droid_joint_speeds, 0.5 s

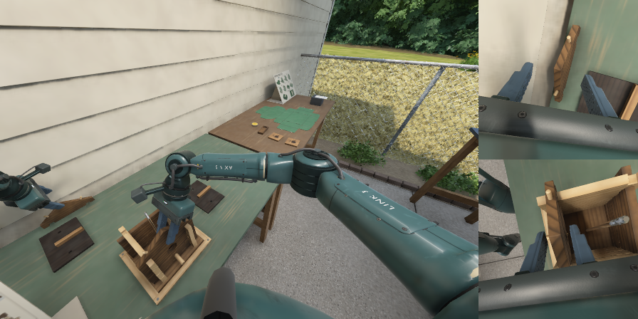R joints 78 -5 -90 73 -74 73 -66, 350 174 161, -38 33 -86, 65 76 0, 34. L joints 89 62 -126 44 -57 36 -70, 552 652 110, 46 15 -87, -58 -70 -42, 72. Torso joints 501. Base. Head -5 38. Camera 115 -8 591, 78 -7 -62, -9 -100 0

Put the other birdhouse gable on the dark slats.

[0.15, 0.01, 0.11, 0.07, 0.09, 0.11, 0.10, 0.69, -0.44, -0.20, 0.26, -0.42, 0.30, -0.03, -0.34, 0.35, 0.000, 0.000, 0.000, 0.000, 0.00, 0.00]
